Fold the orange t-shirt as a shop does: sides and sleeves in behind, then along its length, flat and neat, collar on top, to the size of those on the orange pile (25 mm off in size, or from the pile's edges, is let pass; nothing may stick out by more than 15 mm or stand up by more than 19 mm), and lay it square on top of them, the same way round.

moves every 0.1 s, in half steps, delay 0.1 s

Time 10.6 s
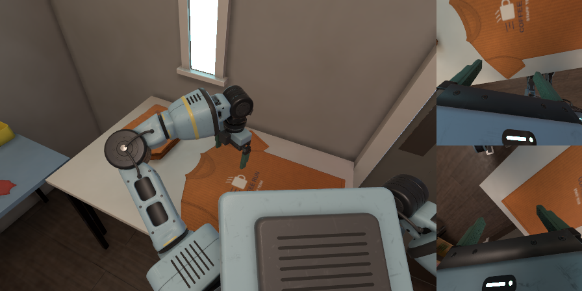C545 R589654313500600500434501575110e625613247 L511649384500600501567500425110e444612349

hold
B500502504
B498507515
B496515530
B494522545
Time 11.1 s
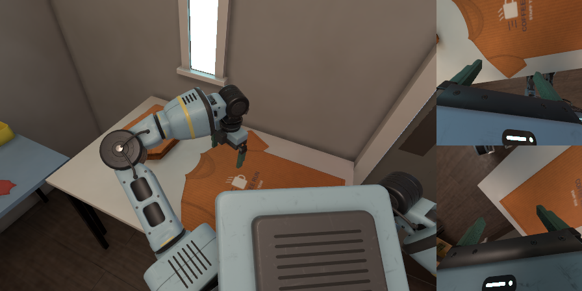C545 R586654316500600500432500573110e624613249 L506649384500600501569501427110e441612348

B493527556
B492530563
B491532566
B491532567
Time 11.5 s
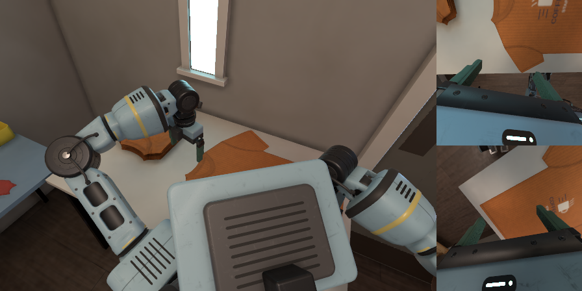C545 R559654334500600500420501560110e610613273 L469649387500600501580500440110e414612341

B492531564
B493527557
B494522546
B496516533
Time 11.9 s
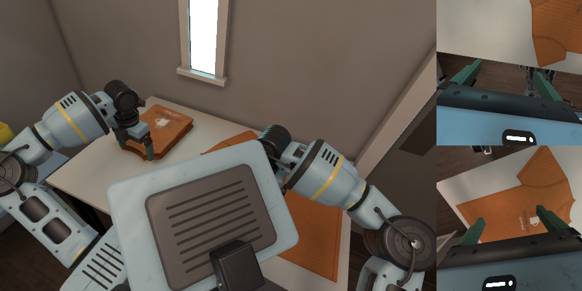C545 R528654348501600500410501545110e589613297 L429649383500600501590500456110e384612327

B498509519
hold
hold
hold
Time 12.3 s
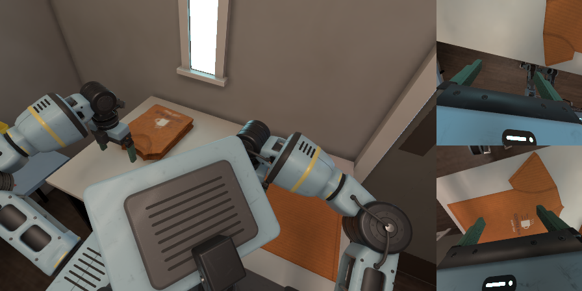C545 R520654350501600500408501540110e580613305 L419649380500600501592500461110e374612320

hold
hold
hold
hold
